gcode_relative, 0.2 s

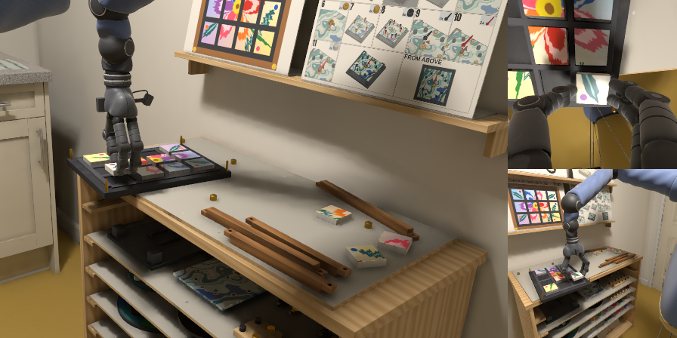R 604 -3 72, -2 -5 -100, -39 -92 5, 53, tips 0 -38 176, 15 37 178, -15 37 178. Base. Camera -245 -902 493, 80 50 -33, 55 -83 7

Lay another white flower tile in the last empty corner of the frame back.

G91 G1 X-2.4 Y2.3 Z-0.3 A0.0 B0.3 C1.5 S38.0
